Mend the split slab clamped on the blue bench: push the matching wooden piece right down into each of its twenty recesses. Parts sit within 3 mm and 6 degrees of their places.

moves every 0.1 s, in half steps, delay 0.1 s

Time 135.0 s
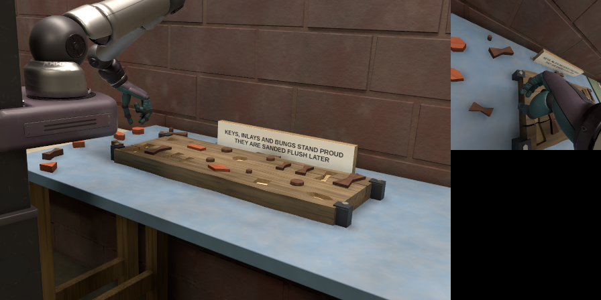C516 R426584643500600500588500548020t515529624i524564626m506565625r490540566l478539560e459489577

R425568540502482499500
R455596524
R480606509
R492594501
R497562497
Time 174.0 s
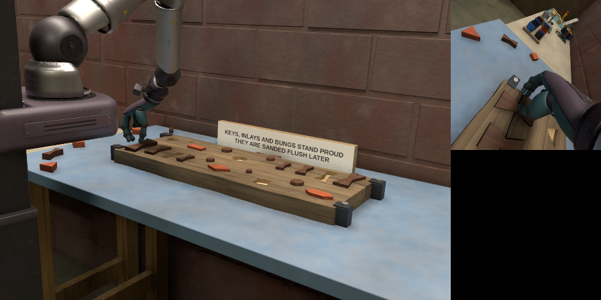C516 R435594617501600500414501552024t515527624i523567625m506566626r490541565l479539558e467469558

R500534494r500499501l500500501
R498534494
Rt500498501
Rt500498502
Rt500498502
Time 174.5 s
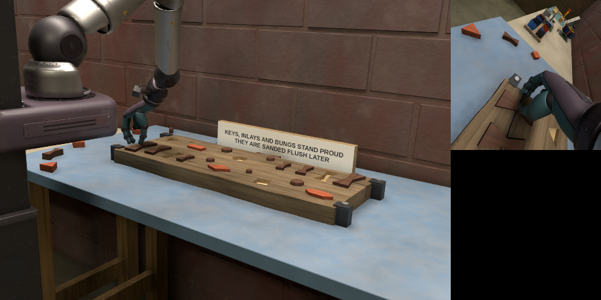C516 R435595616502600500414502552023t515528623i523567625m506566626r490540566l479539559e466469559

Rt500497502
R496510495t500499501i500499500m500498499
R494470496t501509499i500494499m500493498r500501498l500501499
R473442496502498506500t502519495i499489497m499489496r500500497l501500497
R440426497502494506500t503526491i498486496m499488495r500500497l501501497e461446484
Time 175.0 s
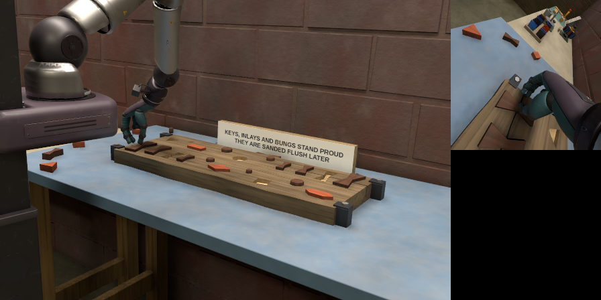C516 R434592617502600499414502551009t516536622i523561624m506560623r490540564l479539558e465466557

R406438496501490504500t499492502i501505501m500506502r500500502l500500502
R380466496501486502500t499483505r500500502l500500502
R371486500500486500500r500500502
R367496499500486500500i500503501r500500501l500500501
R368498497500488500500
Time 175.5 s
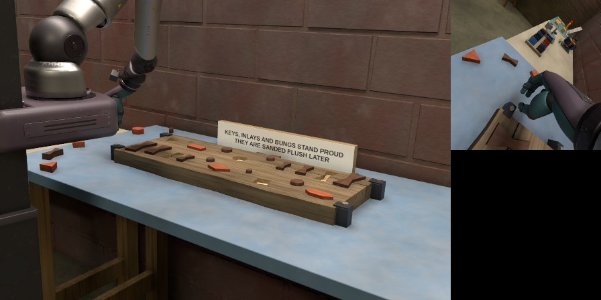C516 R411584617500600500410501544021t515529624i524566625m506565625r490540566l479539559e454460560

R365498495502486499500
R365498495502486499500
R366500497500486500500
R370510498501488502500
R379526499501488502500e431530553
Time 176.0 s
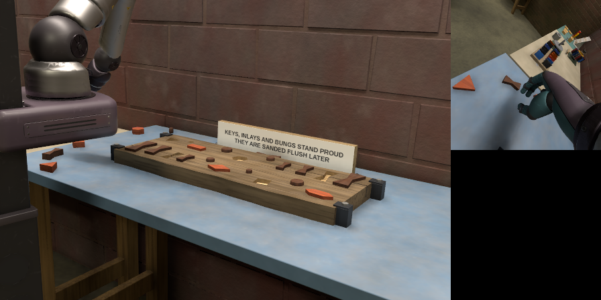C516 R384584617501600500406501535022t515528624i524566626m506565625r490540566l478539560e441461569

R402556498501490502500e450554559
R436588499e478580565
R467604496e506598561
R489598498e524598551
R497574497502500499500
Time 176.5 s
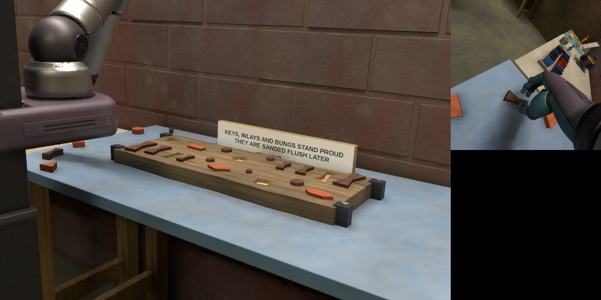C516 R370601617500600499405500531022t515528624i524566626m506565625r490540566l478539560e437476581

R501542496
hold
hold
hold
hold
hold
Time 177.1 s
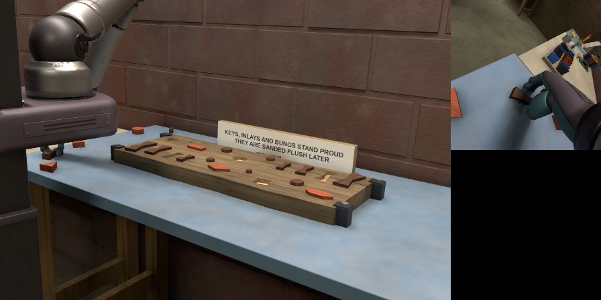C516 R370606617501600500405500531022t515528624i524566626m506565625r490540566l478539560e439482583

hold
hold
R498498501
R494498502
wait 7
Rt500505500i500494500m500495500
hold
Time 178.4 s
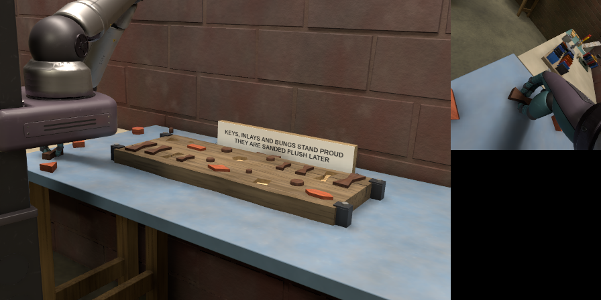C516 R369606617501600500405500531022t515528624i524566626m506565625r490540566l478539560e438482583

Ri500494500m500495500
Rt500504500i500494500m500495500
Rt500504500i500494500m500495500
Rt500500499i500498499m500499499
Rt501512496i499494497m500495497r500500499l501500499
